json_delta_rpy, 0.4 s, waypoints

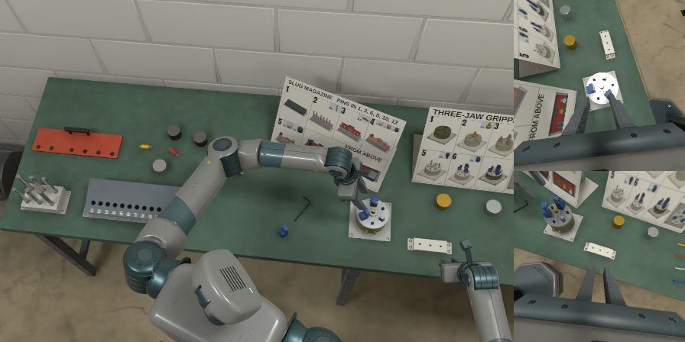R 532 -475 179, 36 22 -91, 50 -87 -1, 20. L 616 -166 159, 10 -37 -92, -97 -26 0, 46. Base. Camera -92 -251 1846, 35 23 -91, 46 -89 -5

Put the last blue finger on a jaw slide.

{"right": {"position": {"x": -0.1, "y": 0.3, "z": 0.3}, "rotation": {"roll": -0.1, "pitch": 0.0, "yaw": 0.0}}, "left": {"position": {"x": -126.0, "y": 119.3, "z": 22.1}, "rotation": {"roll": 9.5, "pitch": 2.8, "yaw": -26.3}}}
